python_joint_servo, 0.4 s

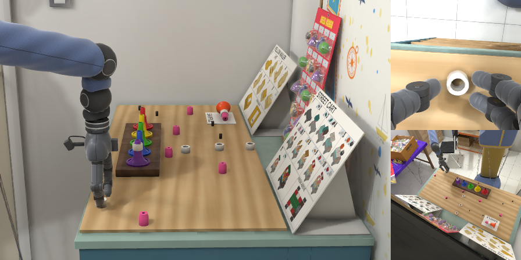R joints 100 90 -119 122 -72 -10 43, 460 -585 46, 1 2 -100, 22 98 2, 37, tips 0 -30 176, 15 29 178, -15 29 178. Torso joints 782. Base. Camera 316 -2031 695, 25 92 -31, 96 -26 1
arm.servo_j([1.741, 1.568, -2.084, 2.137, -1.261, -0.178, 0.759])
arm.gripper.move(0.037)
arm.move_thumb(0.000, -0.030, 0.176)
arm.move_index(0.015, 0.029, 0.178)
arm.move_middle(-0.015, 0.029, 0.178)
torso.move(0.782)
base.move(0.000, 0.000, 0.000)

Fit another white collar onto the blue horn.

arm.servo_j([1.722, 1.563, -2.092, 2.132, -1.233, -0.191, 0.752])
arm.gripper.move(0.020)
arm.move_thumb(0.000, -0.022, 0.176)
arm.move_index(0.015, 0.021, 0.178)
arm.move_middle(-0.015, 0.019, 0.178)
